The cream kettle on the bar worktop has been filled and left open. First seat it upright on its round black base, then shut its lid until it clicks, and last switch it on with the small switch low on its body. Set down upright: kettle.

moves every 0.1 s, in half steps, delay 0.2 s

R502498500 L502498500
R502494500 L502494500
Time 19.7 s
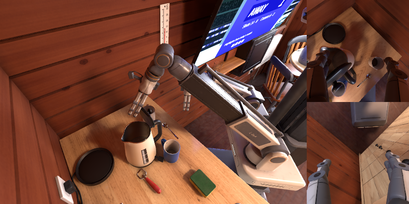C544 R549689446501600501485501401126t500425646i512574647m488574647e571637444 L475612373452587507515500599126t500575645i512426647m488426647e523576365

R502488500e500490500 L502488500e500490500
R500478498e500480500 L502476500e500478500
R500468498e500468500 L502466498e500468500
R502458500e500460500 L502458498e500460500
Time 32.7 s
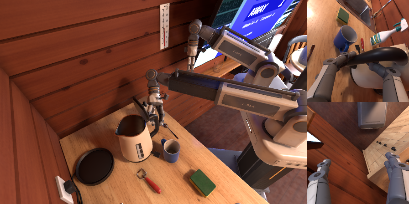C544 R552631468501600500485500401126t500425646i512574647m488574647e574579461 L495646368504555417436438456028t500523644i512489646m488467646e515613407

L496490498495502507500
L489490493495504507500
L478488485495506507500
L470488480497510506500
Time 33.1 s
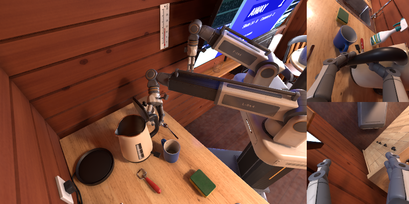C544 R552631468501600500485500401126t500425646i512574647m488574647e574579461 L494646368504555417435438456028t500523644i512489646m488467646e514612406

L459486471495512507500
L450486464495516507500
L439488458493518511500
L433490456493520509500
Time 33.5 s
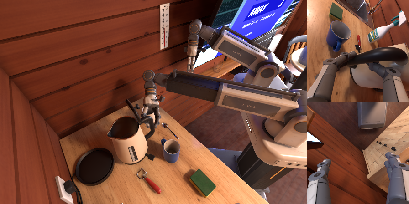C544 R552631468501600500485500401126t500425646i512574647m488574647e574579461 L487645363498556417431439460028t500523644i512489646m488467646e510611401

L429490453493520509500
L429490453495520509500
L429490453495520511500
L433492454495520511500t500475489m500531491
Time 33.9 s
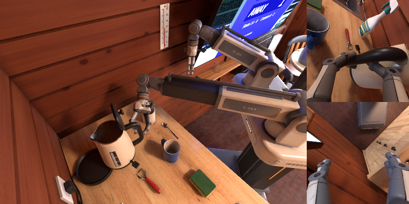C544 R552631468501600500485500401126t500425646i512574647m488574647e574579461 L472645353487555418426439471028t500523644i512489646m488467646e503612393

L439492458495518509500
L446492463497516510500
L457494471497514510500
L468498478497510512500
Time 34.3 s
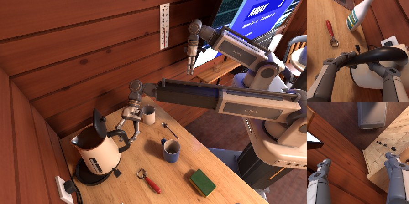C544 R552631468501600500485500401126t500425646i512574647m488574647e574579461 L458646344477554419423439481028t500523645i512489646m488467646e496612384

L480500485497508512500
L487498492
L494494497499502510500
L500492500
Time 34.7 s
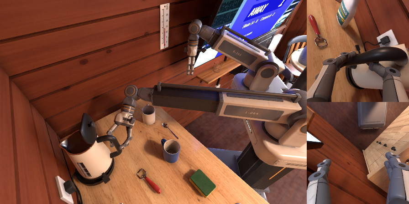C544 R552631468501600500485500401126t500425646i512574647m488574647e574579461 L451647339471554421422438486028t500523645i512489646m488467646e493614381

L504490500499500512500
hold
L504490502498500514500
L504490502
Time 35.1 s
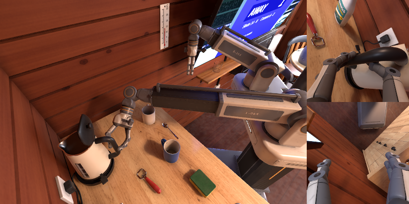C544 R552631468501600500485500401126t500425646i512574647m488574647e574579461 L450648338470554421423438486028t500523645i512489646m488467646e493614380

hold
hold
hold
hold
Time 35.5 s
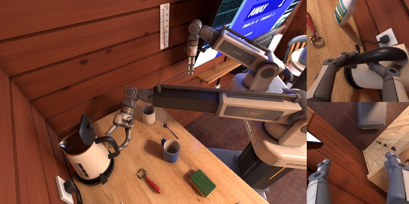C544 R552631468501600500485500401126t500425646i512574647m488574647e574579461 L450647339470554422423437486028t500523645i512489646m488467646e493614380

L506488503499500512500
hold
hold
hold
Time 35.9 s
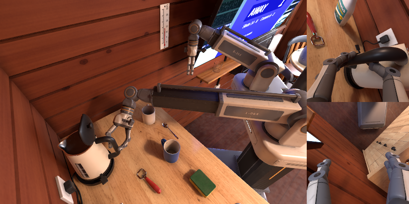C544 R552631468501600500485500401126t500425646i512574647m488574647e574579461 L450647339469554422424437486028t500523645i512489646m488467646e494614380

L502494500
L502500500
L500506500
L500506500
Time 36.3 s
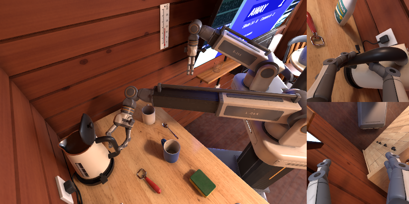C544 R552631468501600500485500401126t500425646i512574647m488574647e574579461 L450648339469554422424437486028t500523645i512489646m488467646e493615380

L500506500
L502504500
L504502500
L504500500
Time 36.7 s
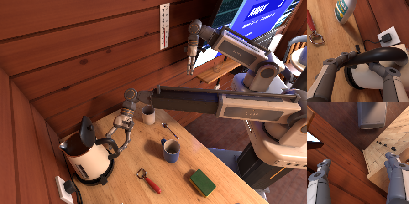C544 R552631468501600500485500401126t500425646i512574647m488574647e574579461 L449651338469554422424437486028t500523645i512489646m488467646e493618380

hold
L504500500500500500500t500481493i500520491m500523494
Lt500493498i500507498m500508499
Lt500501500i500499500m500498500
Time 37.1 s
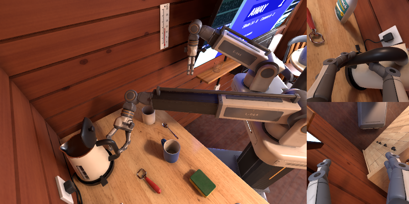C544 R552631468501600500485500401126t500425646i512574647m488574647e574579461 L449652338469554422424437486028t500523645i512489646m488468646e492619380

Lt500502500i500497500m500496500
Lt500502500i500496500m500494500
Lt500503500i500496500m500494500
Lt500512500i500478500m500487501
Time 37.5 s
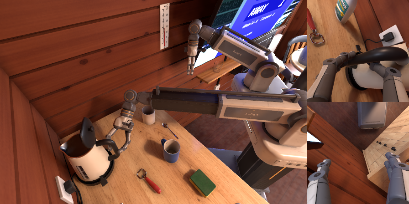C544 R552631468501600500485500401126t500425646i512574647m488574647e574579461 L449652338470554422423437487033t500527645i512487647m488467646e492619380

Lt500515500i500476500m500490501
Li500480500m500495500
Lt500504500m500502499
Lt500499500m500505499
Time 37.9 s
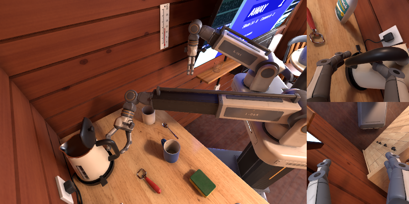C544 R552631468501600500485500401126t500425646i512574647m488574647e574579461 L449653338469554421424437486060t500539645i512468647m488456647e493619380

Li500499500m500505500
hold
hold
hold
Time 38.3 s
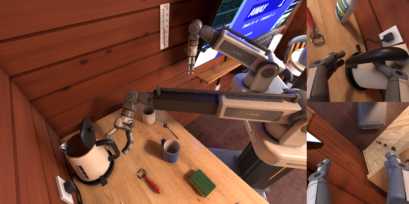C544 R552631468501600500485500401126t500425646i512574647m488574647e574579461 L449653338469554422424437486062t500540645i512462647m488460646e493619380

hold
hold
hold
L500498498
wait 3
L502492514
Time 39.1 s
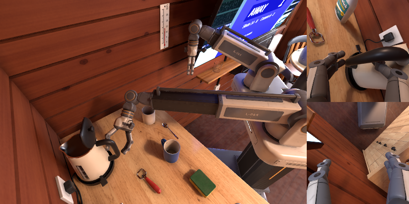C544 R552631468501600500485500401126t500425646i512574647m488574647e574579461 L449653338469554422424437486061t500540645i512462647m488461647e492619380

L504486531t500496500i500504500m500504500
L508480547t500495500i500505500m500505500
L516474554502500502500t500495500i500505500m500505500
L520460549511500509500t500495500i500505500m500505500
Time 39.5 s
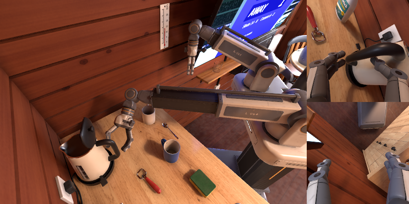C544 R552631468501600500485500401126t500425646i512574647m488574647e574579461 L450651344469554422424437486056t500537645i512464647m488464647e493618384

L524448537522498519500t500495500i500505500m500505500
L522444515535498528500t500495500i500505500m500505500
L517442496542496535500t500495500i500506500m500505500
L512442483546496538500t500495500i500506500m500505500
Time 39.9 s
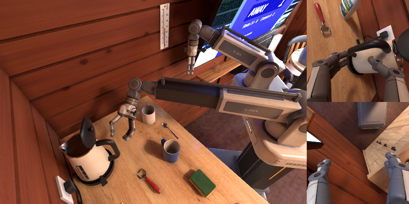C544 R552631468501600500485500401126t500425646i512574647m488574647e574579461 L453642352463560429432431477045t500531645i512470647m488469647e500607387

L508442483546496538500t500495500i500506500m500505500
L502444480544494538500t500495500i500506500m500505500
L499444478544494538500t500495500i500506500m500505500
L493446473544494540500t500495500i500506500m500505500
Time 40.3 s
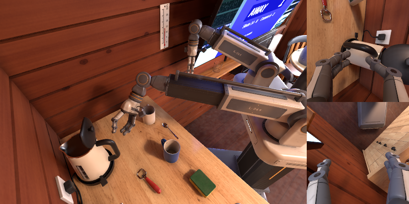C544 R552631468501600500485500401126t500425646i512574647m488574647e574579461 L455631349447568449453427451033t500526645i512476647m488475647e511594374

L490444469546494540500t500495500i500506500m500505500
L488440466544492540500t500495500i500506500m500505500
L488436462544492540500t500495500i500506500m500505500
L480438463540492539500t500495500i500506500m500505500
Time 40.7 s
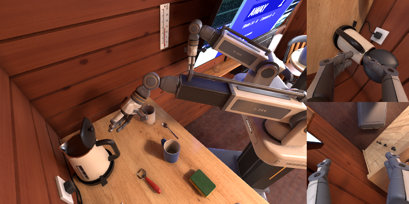C544 R552631468501600500485500401126t500425646i512574647m488574647e574579461 L452620343431564467475436428021t500520645i512483647m488481647e518587360

L470444466536492535500t500495500i500506500m500505500
L451462474527494527500t500495500i500506500m500505500
R502498500 L438482480518496518500t500495500i500506500m500505500
L431494486511498511500t500495500i500506500m500505500
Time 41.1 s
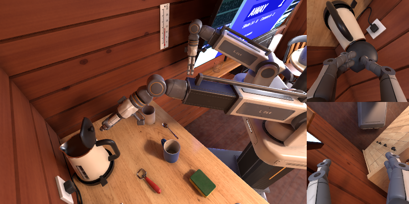C544 R552631468501600500485500401126t500425646i512574647m488574647e574579461 L445609337418553478493452412009t500514645i512490647m488486647e519583349

L435498488t500495500m500505500
L437504488502500502500t500495500m500506500
L439508489t500496500m500506500
L443512489t500496498i500504498m500503498
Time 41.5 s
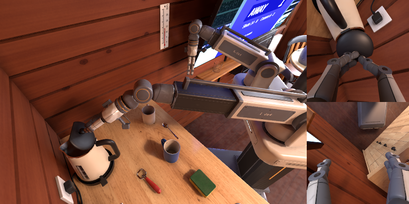C544 R552631468501600500485500401126t500425646i512574647m488574647e574579461 L431609334416550480496457410000t500508645i512495647m488492647e507584346

L449514490t500487494i500511495m500510495
L455512488t500479487i500518490m500516491
L459508487t500476485i500520489m500519490
L462508485t500483490i500514492m500513494
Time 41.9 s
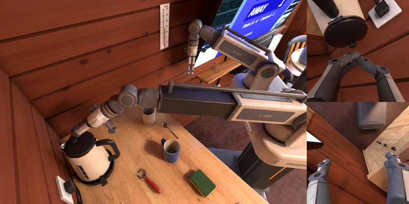C544 R552631468501600500485500401126t500425646i512574647m488574647e574579461 L420612332416550480496457410000t500503644i512498646m488497645e496587344

L465510486t500491495i500508496m500507497
L477516491t500498498i500503498m500501499
L490520497t500503501i500499500m500497501
L500522500i500499500
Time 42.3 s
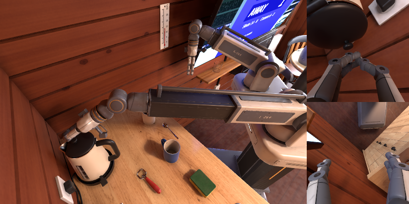C544 R552631468501600500485500401126t500425646i512574647m488574647e574579461 L412615329416550480496457410000t500503643i512498646m488497645e488589342

L504522500
L504528498
L502534498
L502540496t500500499i500497501
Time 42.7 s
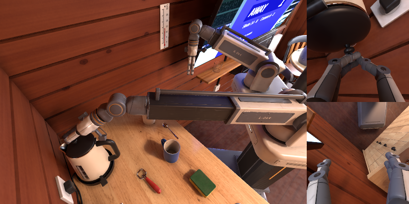C544 R553631469501600500485500401126t500425646i512574647m488574647e574579461 L412618330415549480496457410000t500506644i512500645m488495646e488592342

L503548494
L503548494t500499499i500494502m500501500
L503544490i500492502
L503532490i500490503
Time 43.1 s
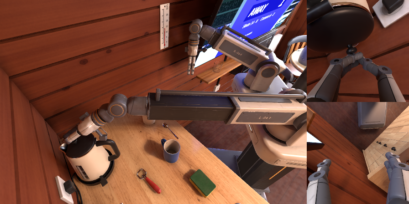C544 R553631469501600500485500401126t500425646i512574647m488574647e574579461 L412619331415548480497457410000t500509645i512505643m488495646e488593342

L503518488t500498499
L503502490i500490503
L503486492
L502474496
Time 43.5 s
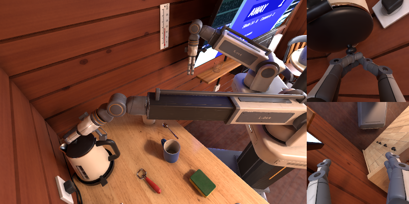C544 R553631468501600500485500401126t500425646i512574647m488574647e574579461 L412618330416550480496458410000t500508644i512501644m488496646e488592342

L504468498
L504476500t500495498i500503499m500504499
Lt500483491i500513494m500512494
Lt500474483i500521488m500520488
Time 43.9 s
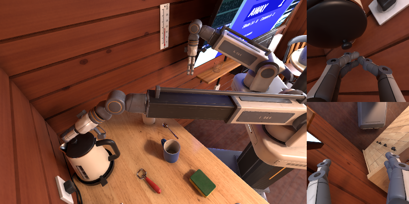C544 R552631468501600500485500401126t500425646i512574647m488574647e574579461 L412614329416550480496457410000t500507644i512496646m488496646e488588342

Lt500478485i500518489m500518489
L504496498t500486491i500512493m500512493
L516496488506500497500t500494496i500506497m500506497
L532494472513498494500t500499500i500501500m500501500
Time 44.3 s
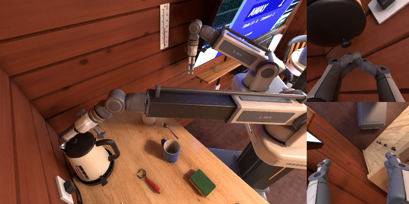C544 R552631468501600500485500401126t500425646i512574647m488574647e574579461 L412614329416550480496457410000t500501641i512500644m488500644e488588342

L552492452519496490500t500505502i500496502m500496502
L568494436524494487500t500505502i500496502m500496502
L579502427528492483500
L579520427530490482500t500504501
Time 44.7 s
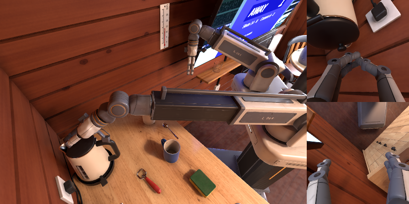C544 R552631468501600500485500401126t500425646i512574647m488574647e574579461 L421613321420557484496468405000t500504642i512497645m488497645e495584332

L566550440528490481500m500499500
L548578455526490483500t500496498i500504498m500503498
L527598477522492487500t500484492i500513493m500512493
L511608491515494492500t500474485i500521488m500520489
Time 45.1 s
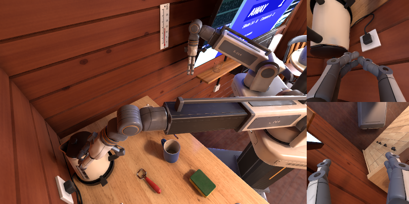C544 R552631468501600500485500401126t500425646i512574647m488574647e574579461 L435623308428569492500488401000t500507643i512496646m488495646e503586318

L502610500513496494500t500478487i500518490m500518491
L500606502511496495500t500486492i500512494m500512494
L500594504506496497500t500494496i500506497m500506497
L500582504502498498500t500500499i500502500m500501500
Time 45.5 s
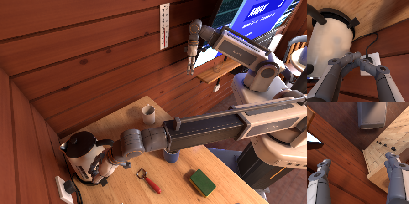C544 R552631468501600500485500401126t500425646i512574647m488574647e574579461 L436646307432573497503499400000t500500641i512499644m488499644e502603315

L500568504t500506503i500497502m500496502
L500558504i500497502m500496502
L500544504t500505502i500497501
L500532502
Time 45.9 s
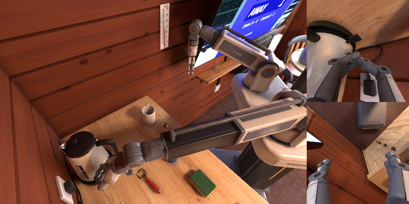C544 R552631468501600500485500401126t500425646i512574647m488574647e574579461 L435662308433574497504500400000t500504642i512497646m488496646e501616315

L502524500m500499500
L502522500t500496498i500504498m500504498
L502522500t500483491i500513493m500513493
L502524500t500474484i500521488m500520488
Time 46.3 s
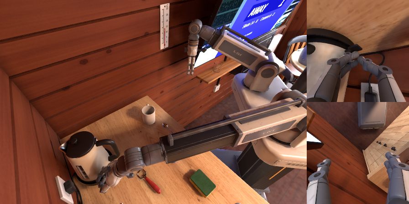C544 R552631468501600500485500401126t500425646i512574647m488574647e574579461 L435668308433574497504500400000t500507643i512496646m488495646e501622315

L502530498t500478486i500519490m500517490
L500522500t500486492i500512494m500511494
L502514500t500494497i500505498m500506498
L502512500t500501500i500500501m500501500
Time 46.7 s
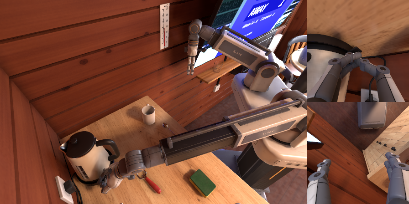C544 R553631468501600500485500401126t500425646i512574647m488574647e574579461 L435672308432573497504500400000t500500640i512501643m488499644e501625315

L502498500t500506502i500495503m500496502
L502480500t500506503i500494504m500496502
L500466502502500498500t500505502
L500458500
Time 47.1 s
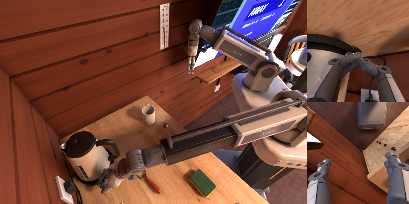C544 R552631468501600500485500401126t500425646i512574647m488574647e574579461 L435671308433574497504500400000t500504641i512498645m488496646e501624315

L502472500m500499500
Lt500496498i500503498m500504498
L502496500t500484492i500513493m500513493
Lt500474484i500521487m500520488
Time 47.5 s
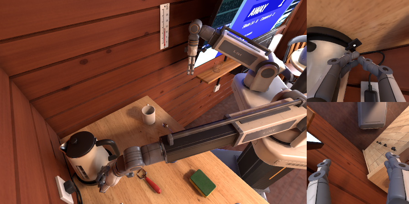C544 R552631468501600500485500401126t500425646i512574647m488574647e574579461 L435666308433574498504500400000t500507643i512496647m488495646e500619315

L504494498t500479487i500518490m500517491
L516482498t500487493i500512494m500511495
L531466496t500495497i500506497m500505498
L551446492t500501500i500501500m500501500
